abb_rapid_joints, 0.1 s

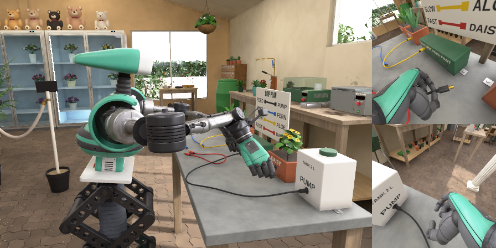R joints 112 66 -105 115 59 -90 145, 536 -315 972, 42 21 -88, 10 -98 -19, 13, tips 17 27 107, 17 67 108, 6 43 75, -10 40 66, -21 39 60. L joints 87 23 -87 87 43 -100 141, 604 93 893, 32 -17 -93, -30 -95 7, 0, tips 18 -37 106, 19 -52 108, 7 -45 63, -10 -43 56, -22 -42 51. Torso joints 232. Base. Camera 151 -1088 1324, 14 97 -21, 99 -15 -2
T_ROB_R: MoveAbsJ [112.2,66.4,-104.6,115.4,59.5,-89.9,144.6], vmax, fine, tool0;
T_ROB_R: g_MoveTo 13.2;
T_ROB_R: Set_thumb [17.4,26.9,106.6];
T_ROB_R: Set_index [17.2,66.8,107.9];
T_ROB_R: Set_middle [6.5,43.3,74.5];
T_ROB_R: Set_ring [-9.8,39.8,66.0];
T_ROB_R: Set_little [-21.5,38.9,59.9];
T_ROB_L: MoveAbsJ [86.6,23.5,-87.2,87.1,43.1,-99.6,141.5], vmax, fine, tool0;
T_ROB_L: g_MoveTo 0.0;
T_ROB_L: Set_thumb [18.3,-37.0,106.2];
T_ROB_L: Set_index [19.1,-52.4,107.9];
T_ROB_L: Set_middle [6.8,-45.1,62.5];
T_ROB_L: Set_ring [-9.8,-43.0,55.7];
T_ROB_L: Set_little [-21.9,-41.7,50.8];
Set_torso [231.9];
Set_base [0.0,0.0,0.0];

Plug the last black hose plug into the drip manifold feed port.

T_ROB_R: MoveAbsJ [112.3,66.5,-104.5,115.4,59.5,-90.1,144.5], vmax, fine, tool0;
T_ROB_R: g_MoveTo 13.3;
T_ROB_R: Set_thumb [17.3,26.7,106.7];
T_ROB_R: Set_index [16.8,67.2,108.2];
T_ROB_R: Set_middle [5.8,44.0,74.7];
T_ROB_R: Set_ring [-9.9,39.9,66.6];
T_ROB_R: Set_little [-21.3,38.8,59.9];
T_ROB_L: MoveAbsJ [86.5,27.5,-85.9,89.0,47.1,-103.5,147.4], vmax, fine, tool0;
T_ROB_L: g_MoveTo 0.4;
T_ROB_L: Set_thumb [21.3,-59.3,91.2];
T_ROB_L: Set_index [24.0,-31.9,92.0];
T_ROB_L: Set_middle [6.8,-44.8,63.2];
T_ROB_L: Set_ring [-10.3,-42.6,55.8];
T_ROB_L: Set_little [-21.3,-41.0,51.1];
Set_torso [231.1];
Set_base [0.0,-0.1,0.0];
